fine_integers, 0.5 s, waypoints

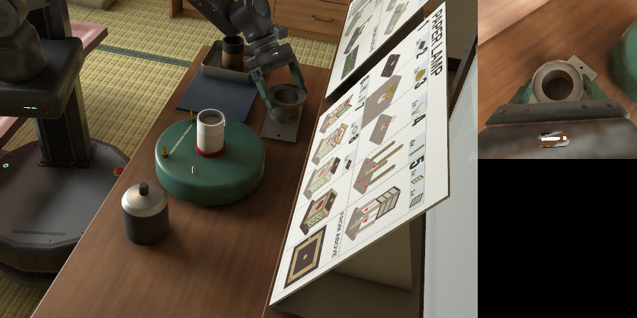R 209 715 64, 53 44 -72, 64 -77 0, 93. Camera 1293 582 849, -74 2 -68, -2 100 5
20901,71461,6409,-25378,-9177,-10200,9337

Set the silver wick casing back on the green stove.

21651,70843,18328,-25673,-8570,-10350,8400
